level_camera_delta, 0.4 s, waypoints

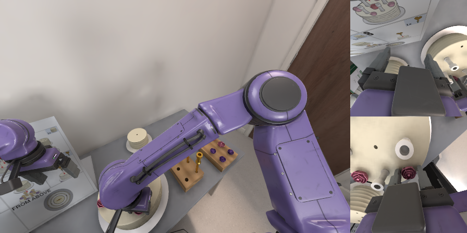R -117 478 106, 0 100 0, 100 0 -6, 45. L -405 419 184, 0 100 0, 98 0 21, 94. Base. Camera 591, 0 63 77, 100 0 0

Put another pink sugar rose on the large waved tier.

R501459502 L500500500 B500500500
